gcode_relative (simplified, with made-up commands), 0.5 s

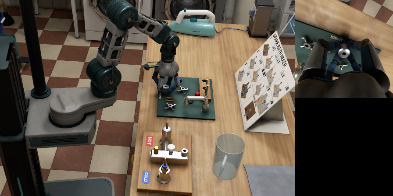R 506 181 39, 0 0 -100, 59 81 0, 31, tips 0 -25 157, 25 0 158, 0 26 157, -25 0 157. Base. Camera 187 -1316 1221, 12 77 -63, 99 -13 3

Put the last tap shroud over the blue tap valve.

G91 G1 X-1.7 Y-53.8 Z100.4 A-0.6 B-14.5 C-1.0 S16.2
M100 (thumb) 0.0 2.8 -2.5
M100 (index) -5.7 0.0 -3.1
M100 (middle) 0.0 -5.6 -4.1
M100 (ring) 5.8 0.0 -3.8
